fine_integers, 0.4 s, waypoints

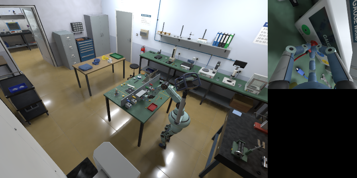R 647 0 58, 76 -5 -65, 28 -88 39, 4, tips 0 -13 145, 2 2 140, -12 6 145. Base. Camera -149 1499 1551, 45 -66 -61, -80 -59 5
64743,-32,5750,25758,6174,11689,385,0,-1302,14532,238,177,14044,-1217,648,14529,0,0,0

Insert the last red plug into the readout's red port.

65574,-109,5523,25688,6244,11797,0,0,298,13632,-260,-22,13744,409,-1005,13229,-22,16,-2
